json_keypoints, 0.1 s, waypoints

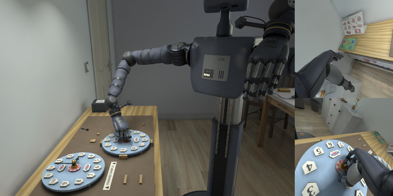R 363 -367 46, -7 2 -100, 30 95 0, 14, tips 17 27 107, 18 66 108, 7 45 63, -10 43 56, -22 42 51. L 475 268 456, 0 0 -100, -100 0 0, 96, tips 15 12 123, 21 -106 124, 4 -106 125, -12 -107 122, -28 -104 102. Base. Camera 1041 403 607, -71 -64 -30, -66 75 -2
{"right": {"points": [371.8, -369.6, 166.0, 358.0, -383.5, 46.4, 368.0, -351.2, 46.3], "thumb": [17.3, 26.6, 106.8], "index": [17.6, 66.2, 108.4], "middle": [6.6, 44.8, 62.9], "ring": [-10.0, 42.6, 56.2], "little": [-21.7, 41.6, 51.0]}, "left": {"points": [475.0, 268.3, 576.0, 417.0, 268.3, 456.0, 533.0, 268.3, 456.1], "thumb": [15.1, 12.0, 123.1], "index": [21.1, -105.7, 124.2], "middle": [4.0, -106.2, 125.3], "ring": [-12.5, -106.9, 121.5], "little": [-28.1, -104.4, 102.2]}, "base": [0.0, 0.0, 0.000]}

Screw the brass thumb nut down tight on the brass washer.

{"right": {"points": [370.4, -361.7, 164.5, 370.6, -381.6, 44.9, 354.9, -350.1, 44.8], "thumb": [17.3, 26.3, 106.6], "index": [17.6, 67.7, 108.4], "middle": [6.6, 43.7, 68.9], "ring": [-10.0, 41.6, 60.2], "little": [-21.2, 39.0, 55.1]}, "left": {"points": [475.5, 268.1, 575.8, 417.5, 268.1, 455.8, 533.5, 268.1, 455.8]}}
